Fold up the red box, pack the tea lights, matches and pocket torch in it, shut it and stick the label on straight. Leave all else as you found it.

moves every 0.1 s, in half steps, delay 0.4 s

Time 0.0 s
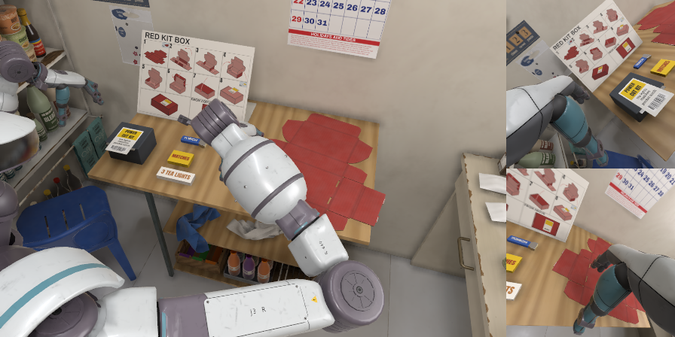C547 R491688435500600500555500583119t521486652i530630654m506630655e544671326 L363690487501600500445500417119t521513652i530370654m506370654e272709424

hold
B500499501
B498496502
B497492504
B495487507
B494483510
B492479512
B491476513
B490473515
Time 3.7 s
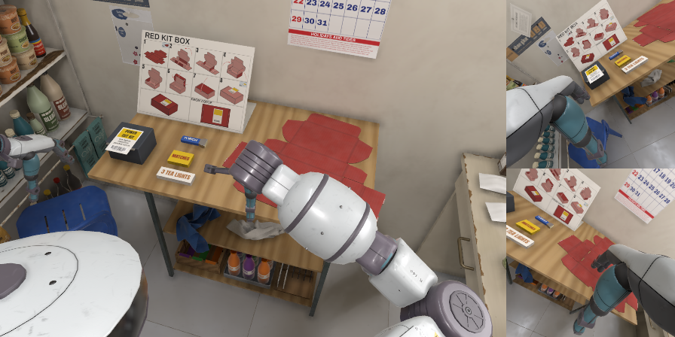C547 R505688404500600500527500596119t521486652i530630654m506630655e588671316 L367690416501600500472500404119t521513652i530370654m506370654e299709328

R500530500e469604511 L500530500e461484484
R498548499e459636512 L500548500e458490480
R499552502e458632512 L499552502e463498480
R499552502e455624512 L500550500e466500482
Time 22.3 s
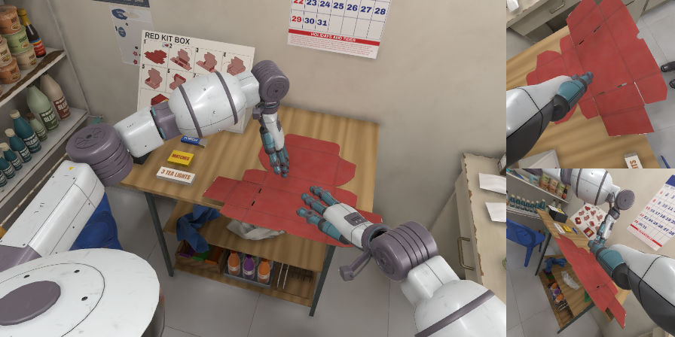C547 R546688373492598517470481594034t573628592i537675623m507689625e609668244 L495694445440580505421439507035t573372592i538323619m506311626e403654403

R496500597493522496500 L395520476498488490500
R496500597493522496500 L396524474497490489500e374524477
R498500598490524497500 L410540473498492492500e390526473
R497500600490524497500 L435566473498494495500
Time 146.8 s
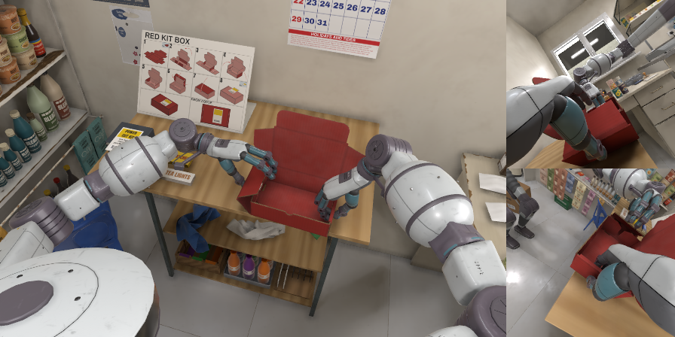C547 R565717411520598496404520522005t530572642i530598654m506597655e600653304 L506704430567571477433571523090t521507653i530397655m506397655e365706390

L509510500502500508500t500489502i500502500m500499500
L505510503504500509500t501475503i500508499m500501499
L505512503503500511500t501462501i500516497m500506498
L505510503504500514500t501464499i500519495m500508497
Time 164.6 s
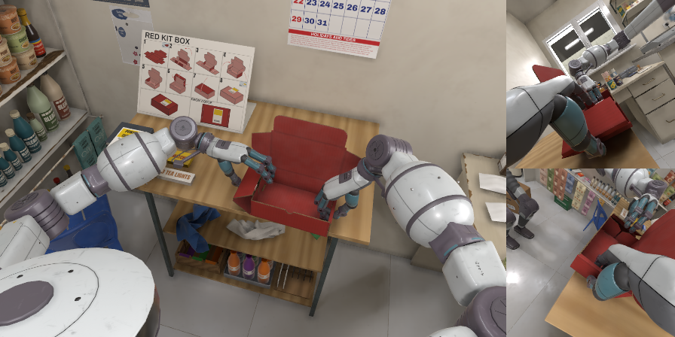C547 R565717411519598496404520522005t530573641i530599654m506597655e600653304 L503709431561577480427564525083t522500653i530396655m506396655e362702390

L497508505497500496500i500505500m500504500
L499510506t500490501i500505499m500503499
L500508504498500499500t500499500i500502500m500501500
L503506504
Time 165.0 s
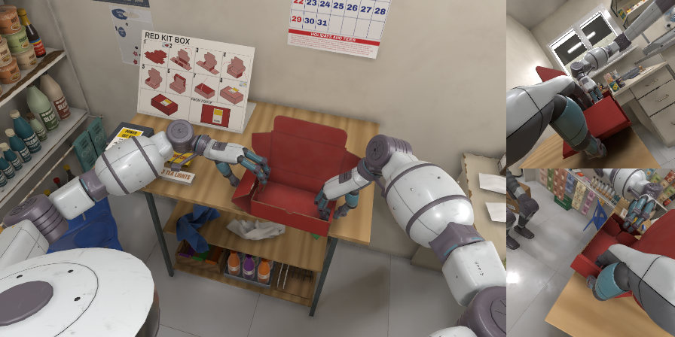C547 R565717411519598496404520522005t530573641i530599654m506597655e600653304 L502709432565573479431569523074t522503653i530408655m506409655e361706389

L503506504t500488501i500508499m500504499
Lt501471500i500518496m501509497
Lt502461498i500523493m501513496
hold
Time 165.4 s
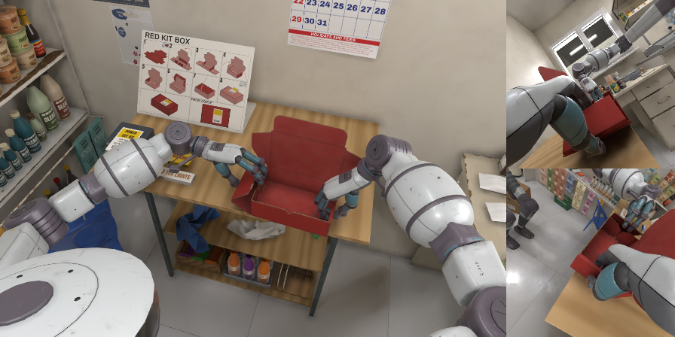C547 R565717411519598496404520522005t530573641i530599654m506597655e600653304 L501710432566572478432569523069t521501654i530411655m506411655e361707388

Lt502466495i499523493m500510498
Lt502471493i499518497m500515499
Lt501484495i500510501m500513500
Lt499498499i500503504m500510501
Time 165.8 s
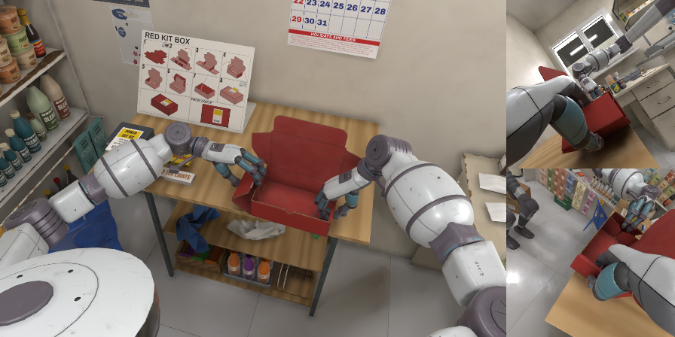C547 R565717411519598496404520521005t530573641i530599654m506597655e600653304 L501710433566572478432569523041t522484654i530423652m506422651e361707388

Lt499503501i500502503m500505502
Li500503502m500504502
Lt499502501i500502501
L504506505m500501501
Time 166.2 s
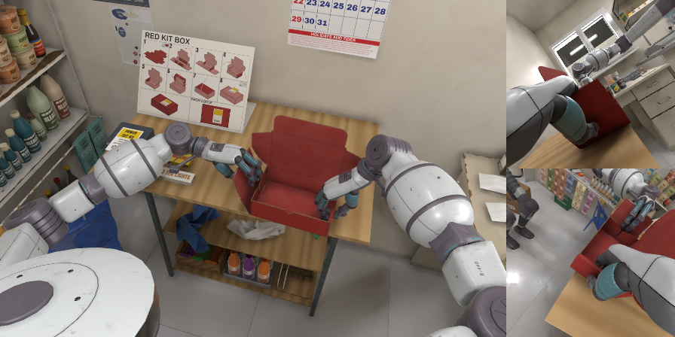C547 R565717411519598496404520522005t530572641i530599654m506597655e600653304 L501710432566572478432569523002t523462651i530441650m506437651e361707388

Li500499500m499499501
hold
Lt500500501
Li500495502
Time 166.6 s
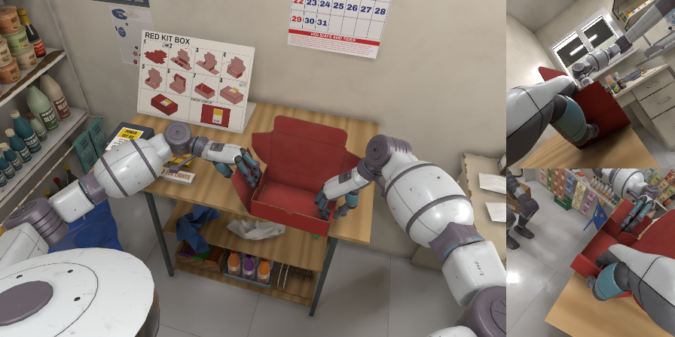C547 R565717411519598496404520522005t530572641i530599654m506597655e600653304 L501710432566572478432569523004t522466652i530443653m506442653e361707388

Lm500499500
Lt500499500
hold
Lt500500499
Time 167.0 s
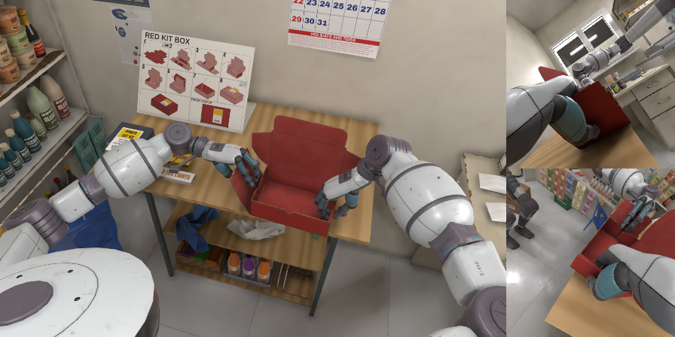C547 R565717411519598496404520522005t530572642i530599654m506597655e600653304 L501710432566572478432569523005t521468653i529446652m505441654e361707388

hold
hold
hold
hold
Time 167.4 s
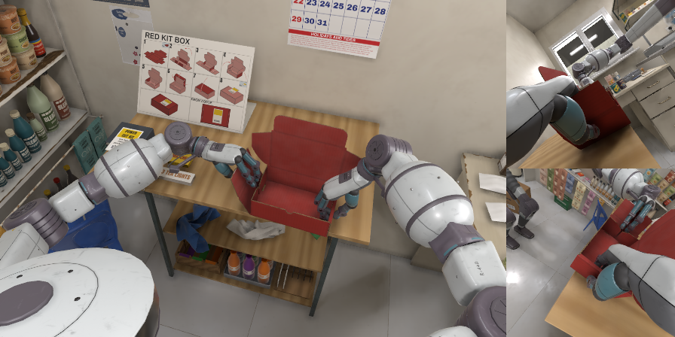C547 R565717411519598496404520522005t530572641i530599654m506597655e600653304 L501710432566572478432569523008t521469653i529441654m506440654e361707388

hold
Lt501496500i500491502m501490500
Lt501494501i499491502
Lt502491501i499491502m501490500
Lt503490501i500491503m500481507
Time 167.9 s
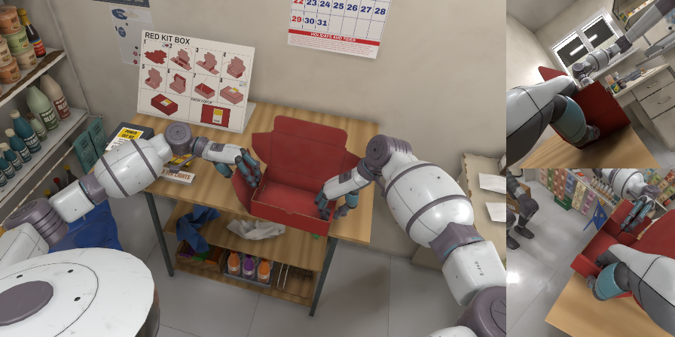C547 R565717411519598496404520522005t530572641i530599654m506597655e600653304 L501710432566572478432569523010t521470653i529440654m506440654e361707388

Lt502496501m500481506
Lt501503501i502491502m500481506
Lt500510500i502491501m500480503
Lt499514498i502490501m500480502
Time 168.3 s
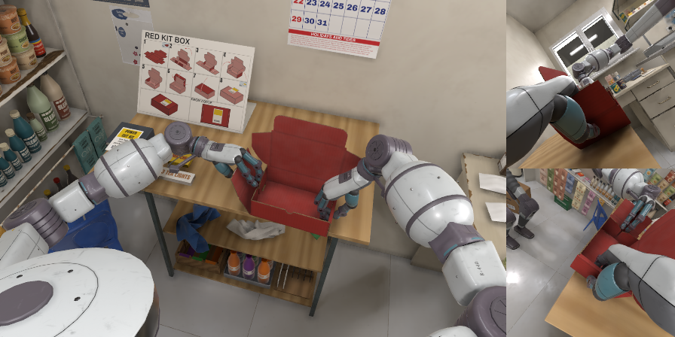C547 R565717411519598496404520522005t530572642i530599654m506597655e600653304 L501710433566572478432569523015t522465655i529434656m506425656e361707388

Lt499511497i500485502m500479501
Lt499506496i500480502m500479500
Lt500494496i499482501m500479498
Lt502482497i500488500m500479497
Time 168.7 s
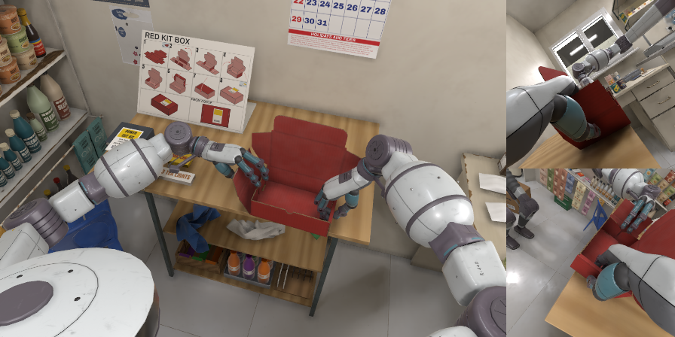C547 R565717411519598496404520522005t530572641i530599654m506597655e600653304 L502710432566572478432569523049t522476654i531420658m506395662e361707388

Lt502478498i500491499m500479495
Lt502481499i500491499m500481494
Li500491498m500484493
L505500503i500491498m500485493
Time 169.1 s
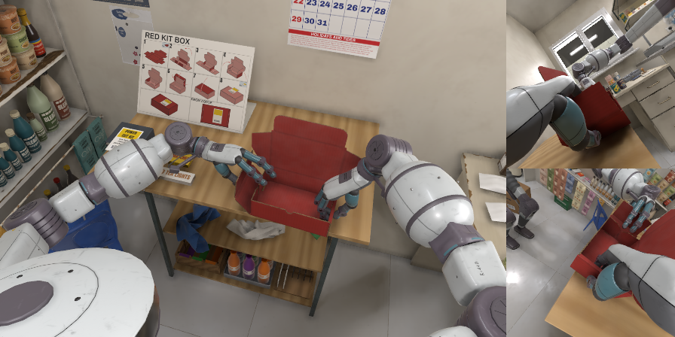C547 R565717411519598496404520522005t530572641i530599654m506597655e600653304 L502710432566572478432569523070t522476651i530400660m506370661e361707388

L513490498500502500500i500489498m500485492
L519480494i501481496m500486492
L520482497i502481495m500489493
L516490499i503482494
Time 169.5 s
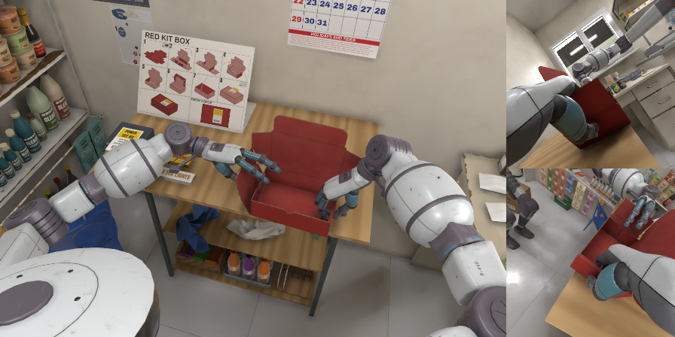C547 R565717411519598496404520522005t530572642i530599654m506597655e600653304 L502710432566572478432569523073t523461651i531389658m506347653e361707388

L513494500i503489495e505490507
L513496500i502492496
L513498500i500492496
L512500499i498492496
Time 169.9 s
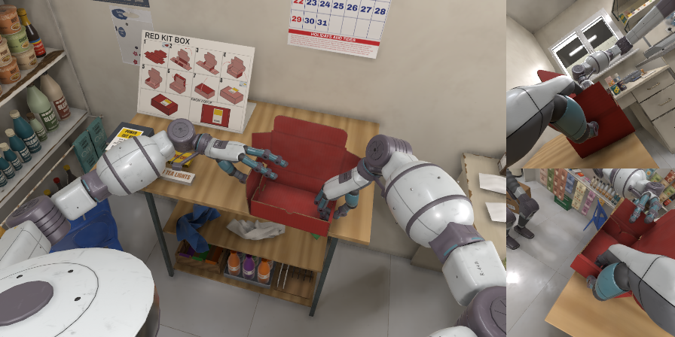C547 R565717411519598496404520522005t530572642i530599654m506597655e600653304 L505706431566572478432569524091t524460651i533364651m506332644e363705389

L508500502i499492496
L508502502i500492496
L508504502i501492496
Li501492496
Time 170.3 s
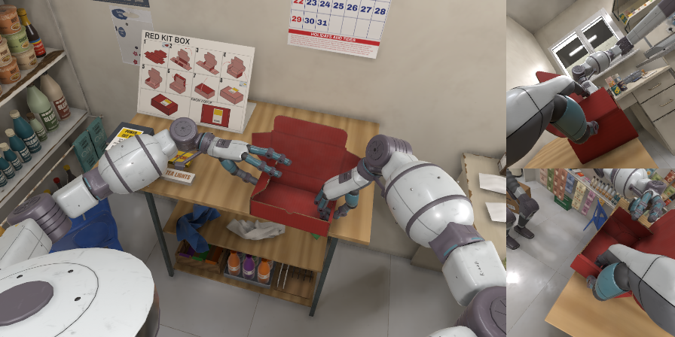C547 R565717411519598496404520521005t530572642i530599654m506597655e600653304 L506704430566572478432569524095t523461651i533359649m506332644e364704390

Li501493496
L503504504i501492495
Li501490493
hold
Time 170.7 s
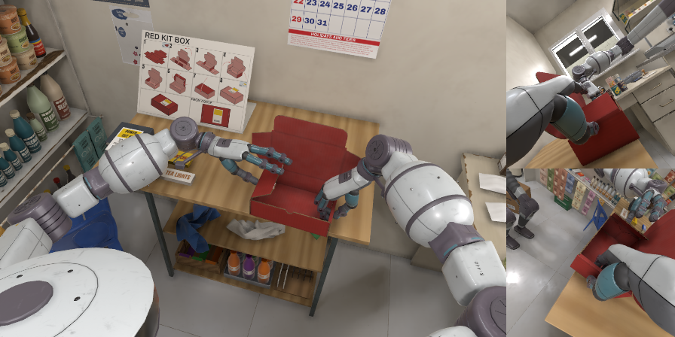C547 R565717411519598496404520522005t530572642i530599654m506597655e600653304 L506704430566572478432569523100t523462651i533350644m506332644e364704390

L505506503
hold
hold
L508506502
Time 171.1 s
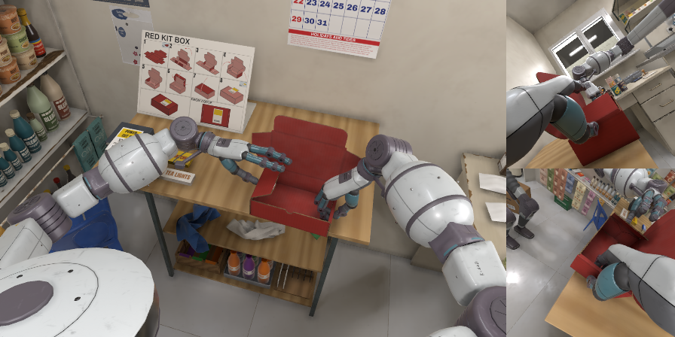C547 R565717411519598496404520522005t530572642i530599654m506597655e600653304 L506704430566572478432569524105t523461651i534341638m506332644e364704390

hold
L508508502
L508508502
L508508502498502499500
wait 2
L499510506497500494500
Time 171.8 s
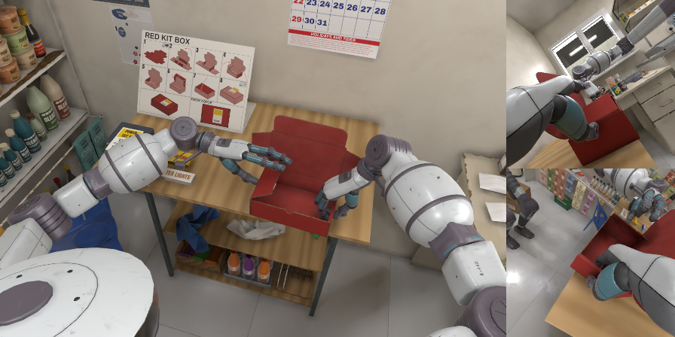C547 R565717411519598496404520522005t530572642i530599654m506597655e600653304 L506704430566572478432569523106t523462651i534340637m506332644e364704390

L490512511494500486500
L490516511491500482500
L493516510493500483500
L499514506495500488500t500499500
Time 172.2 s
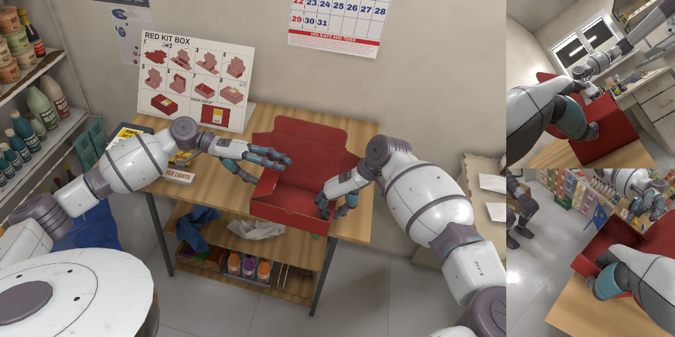C547 R565717411519598496404520522005t530572641i530599654m506597655e600653304 L506704431568570477434571523104t523460651i534340637m506332644e364705390

hold
hold
hold
L503506504
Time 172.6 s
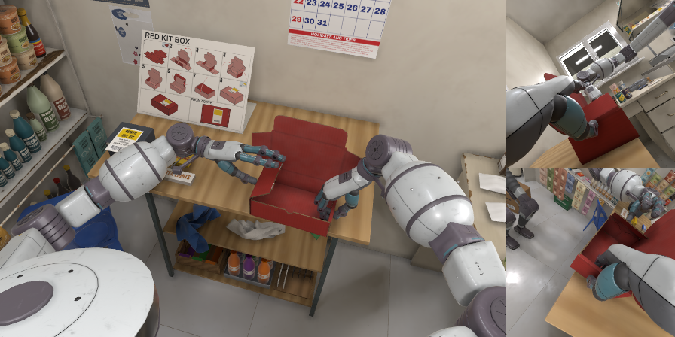C547 R565717411519598496404520522005t530572642i530599654m506597655e600653304 L504705432575561474442579520101t524457650i534340637m506332644e365713386

hold
L503508504
hold
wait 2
Li497514510m500514508
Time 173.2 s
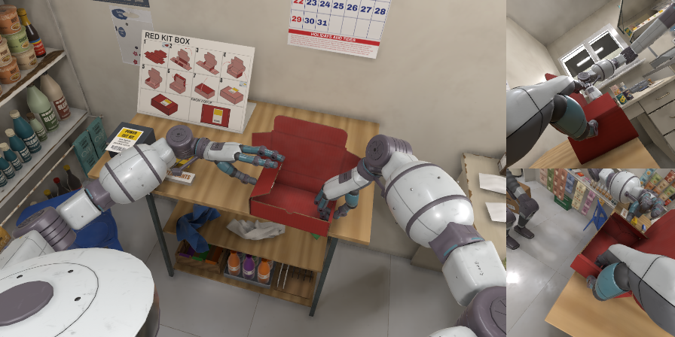C547 R565717411519598496404520522005t530572642i530599654m506597655e600653304 L504706431575561474442579520101t524457650i534340637m506332644e365713386

Li496517511m499519510
Li498517510m499519509
Li500518508m499520507
Li500519508m499520506
Li499519506m500520505
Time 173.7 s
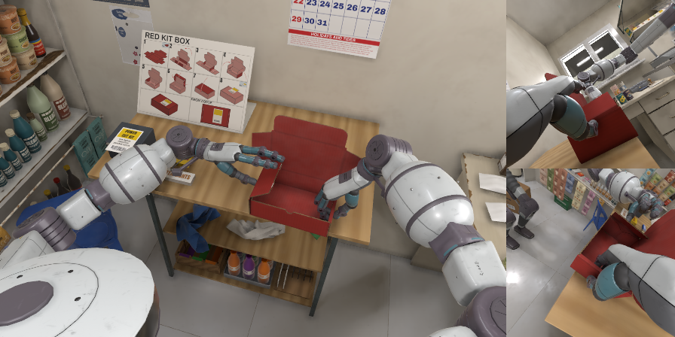C547 R565717411519598496404520522005t530572642i530599654m506597655e600653304 L504706431575561474442579520093t524457650i533348643m506340648e365713386

Li499519505m500520503
Li499516503m501520502
Li500512502m501520501
Li500507500m500518499
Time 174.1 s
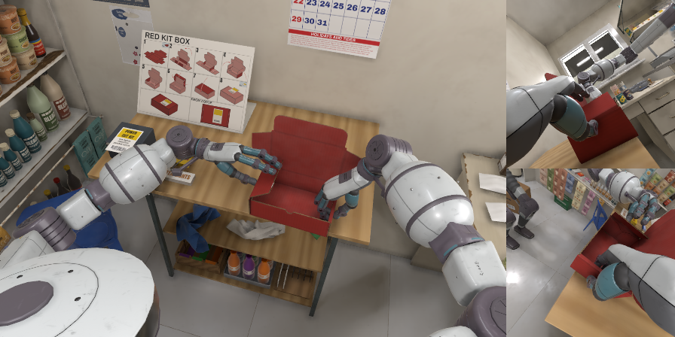C547 R565717411519598496404520522005t530572642i530599654m506597655e600653304 L504706431574561474442579520068t524457650i531371654m505366658e365713386

Li500505500m500513498
Li500504500m500508498
Li500506499m500506497
L505506503501500503500m500505497
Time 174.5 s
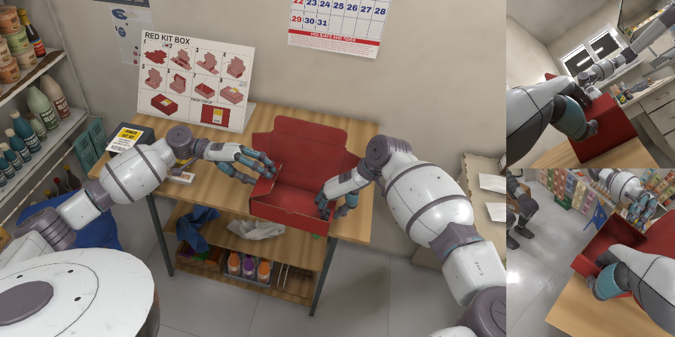C547 R565717411519598496404520522005t530572642i530599654m506597655e600653304 L504706431575561474442579520043t524457650i530392658m506395661e365713386

L508508502503500511500i500505499m500505497
L511508501506500519500i500506499m500503498e492460519
L511510501508500523500i500506499e492450523
L511512501507500524500i500505498
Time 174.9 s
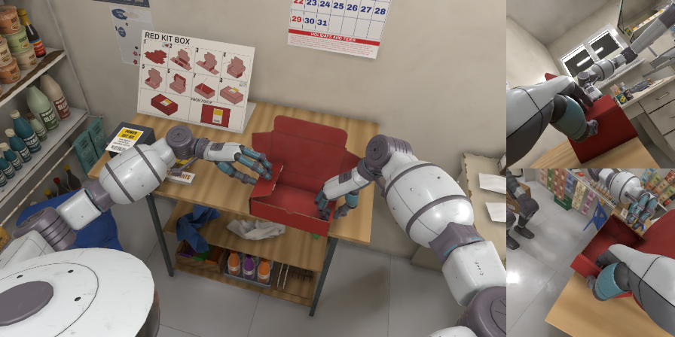C547 R565717411519598496404520522005t530572642i530599654m506597655e600653304 L504706431574562474441579520034t524457650i530400657m505405657e365713386

L510512503507500526500i500504498m501501499
L510508503508500527500m501502499
L511508501510500528500m501503499
L511510501510500528500
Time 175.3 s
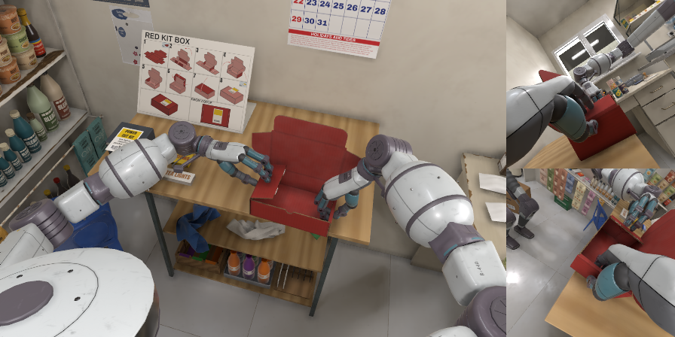C547 R565717411519598496404520522005t530572642i530599654m506597655e600653304 L505708431564573478431568524029t524457650i530407656m505408655e364704390

L511510501508500527500m500502500
L508510502507500524500m499500500e512448520
L508510502507500524500m498499501
L508510502507500524500m498497501
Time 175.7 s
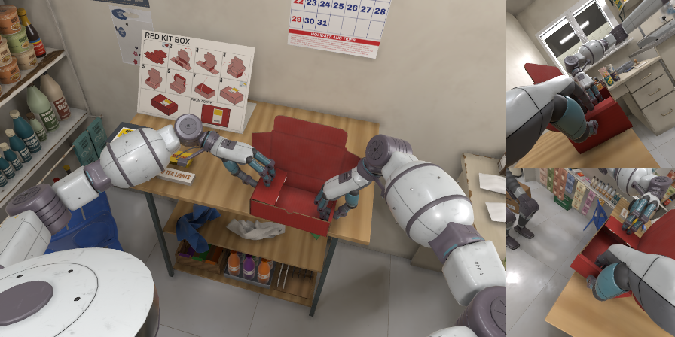C547 R565717411519598496404520522005t530572642i530599654m506597655e600653304 L506710431549586483419551528027t524457650i530409654m507410654e365694395

L510512503507500522500
L507512504506500519500
L507510504506500519500i499500501m502501500
L505510503506500519500
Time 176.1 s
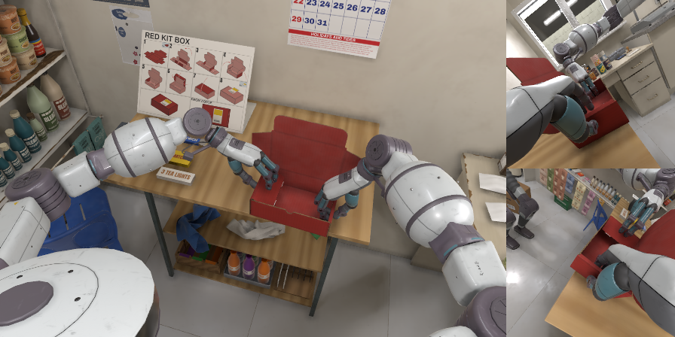C547 R565717411519598496404520522005t530572642i530599654m506597655e600653304 L507711430533594489411535531028t524457650i530409654m505409655e368684398

L505510503506500519500i499500501
L501514503505500516500m500502499e514470507
L500514504506500514500i500501500
L497514505504500514500i501502499
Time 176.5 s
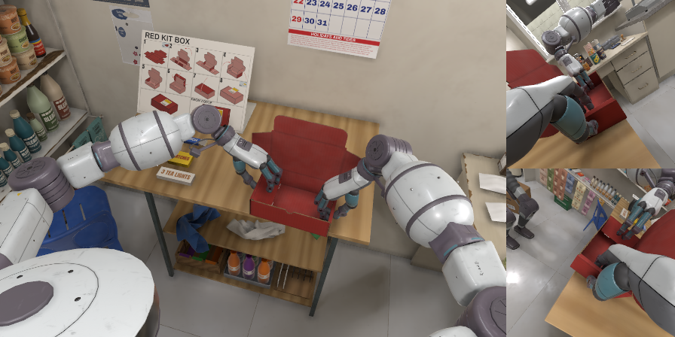C547 R565717411519598496404520522005t530572642i530599654m506597655e600653304 L507712431520598493408521532029t524458650i530408655m506408655e372678400

L496512507503500511500i501503498
L495512509502500510500i502501498m499500500
L496510507m499499501
hold
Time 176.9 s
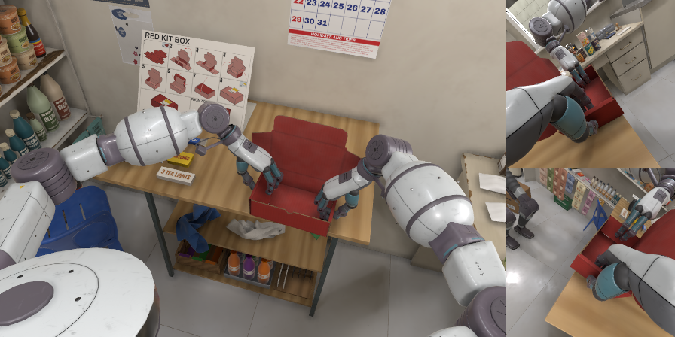C547 R565717411519598496404520522005t530572642i530599654m506597655e600653304 L506714431509600497406510533028t524457650i529409655m506409654e375672401

Li499500501m500499501
Li498501502m501500501
Lt499499503i498501502m501499500
Lt502480496i499501500
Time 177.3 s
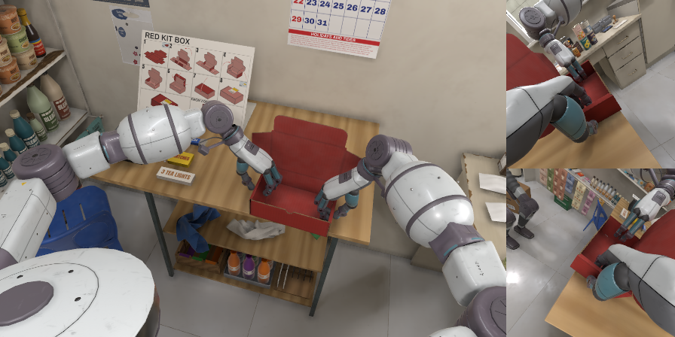C547 R565717411519598496404520522005t530572641i530599654m506597655e600653304 L505715431505600498406505533028t524457650i531409653m505408655e376671402

Lt504472490i500508499m500509499
Lt506470486i502511500m499512500
Lt506469481i502519496m500518494
R504532500 Lt506469479i503519495m501518493
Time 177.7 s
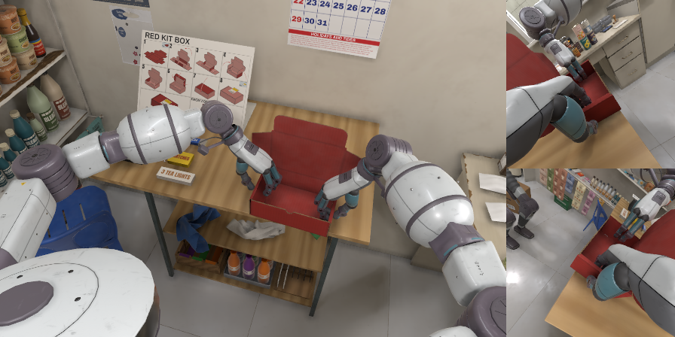C547 R565717411519598496404520522005t530572642i530599654m506597655e600653304 L505715431505600498406505533028t523456652i529408655m506407655e376671402

Lt505470479i502519495m501515494
Li501518495
Li499518494
hold
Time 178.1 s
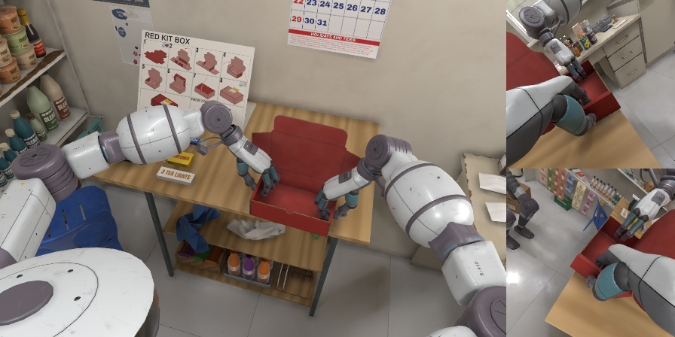C547 R565717411519598496404520521005t530572642i530599654m506597655e600653304 L504716432505600498406505533003t527439646i533416655m506416654e375671402

hold
L511506497505500516500
L514508496509500530500
L516508495512500538500
L515514497512500538500e564444507
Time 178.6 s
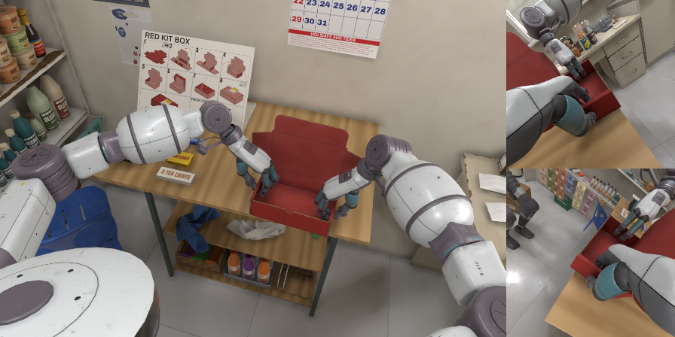C547 R565717411519598496404520521005t530572642i530599654m506597655e600653304 L504716432505600498406506533002t527439646i536417654m506416654e375671402

L512514499508500527500
L507516499
hold
R504534500
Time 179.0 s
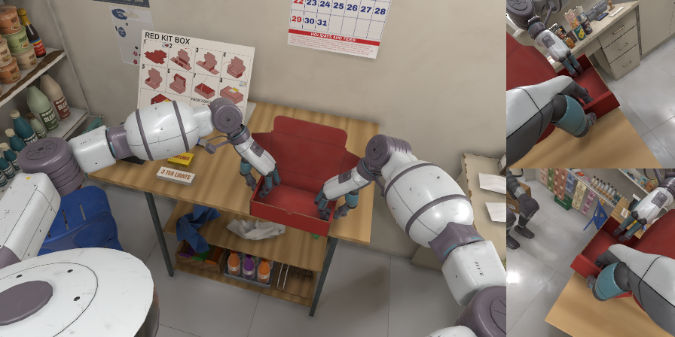C547 R565717411520598496404520521005t530572642i530599654m506597655e600653304 L504716432487599505406486532004t527441647i536417654m506417653e385662403

hold
R506534501 L506518501
L506520501
L506522501501500507500
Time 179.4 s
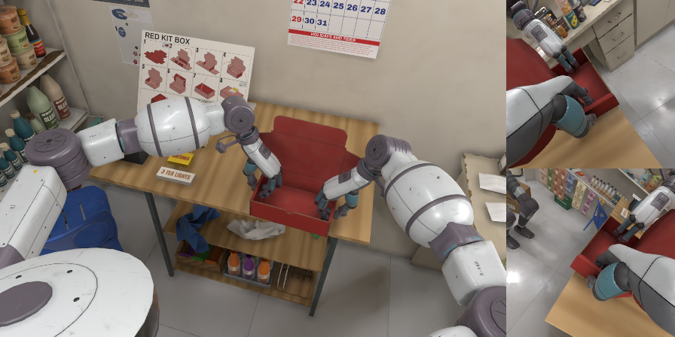C547 R565717411519598496404520522005t530572642i530599654m506597655e600653304 L505716432480598507408479532005t527443647i536418654m506418653e387660403

L506524501
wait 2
L504526500
L504528500
L504530500
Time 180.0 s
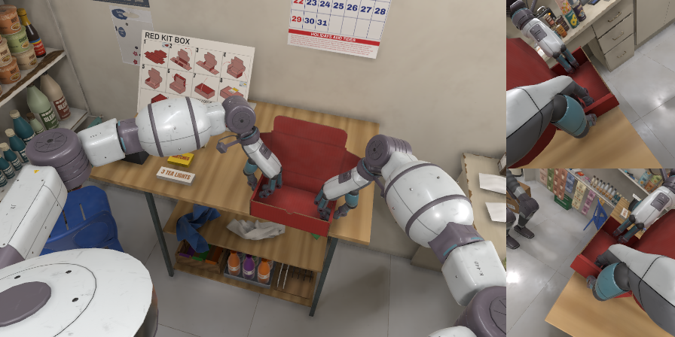C547 R565717411520598496404520522005t530572642i530599654m506597655e600653304 L505716432479598508408478532005t527443647i536418653m506418653e388660403

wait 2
L504534502
L504538502
L504540500
L504542502
L504542502
L504542502
L504542502
hold
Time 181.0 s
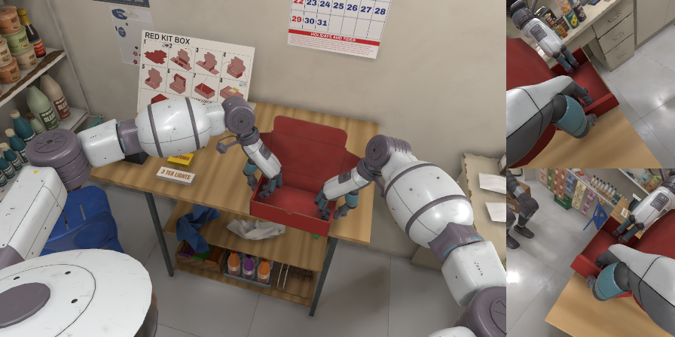C547 R565717411520598496405520522005t530572642i530599654m506597655e600653304 L505716432480598507408479532004t527443647i536419653m506418652e388660403

L504544502
hold
hold
hold
hold
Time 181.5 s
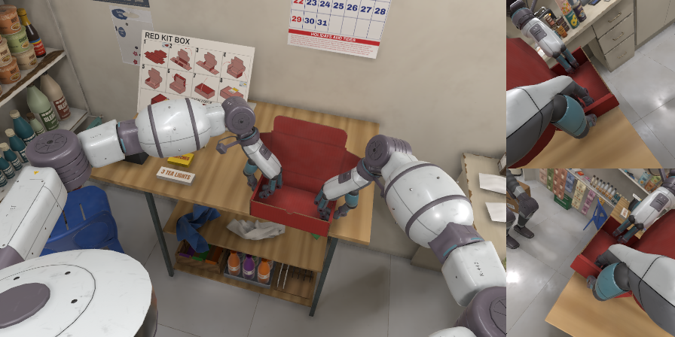C547 R565717411520598496405520522005t530572642i530599654m505597655e600653304 L505717431480598507408479532004t527444647i536419653m506419652e388661403

hold
hold
hold
hold
